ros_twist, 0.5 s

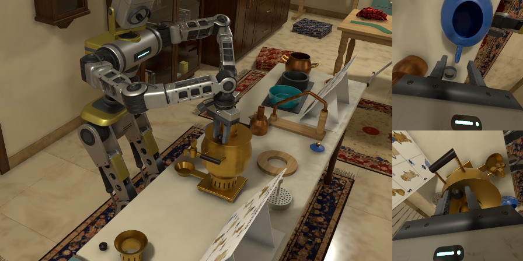R 559 -175 268, 0 0 -100, -95 32 0, 34. L 378 258 94, -1 1 -100, -100 -2 1, 48. Base. Camera 1059 -1326 1056, -39 76 -52, 87 49 5

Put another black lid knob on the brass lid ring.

right_twist: {linear: {x: -0.004, y: -0.008, z: 0.033}, angular: {x: 0.00, y: 0.00, z: 0.02}}
right_gripper: {position: 0.033}
left_twist: {linear: {x: 0.000, y: 0.000, z: 0.000}, angular: {x: 0.00, y: 0.00, z: 0.00}}
left_gripper: {position: 0.048}
cmd_vel: {linear: {x: 0.000, y: 0.000}, angular: {z: 0.000}}
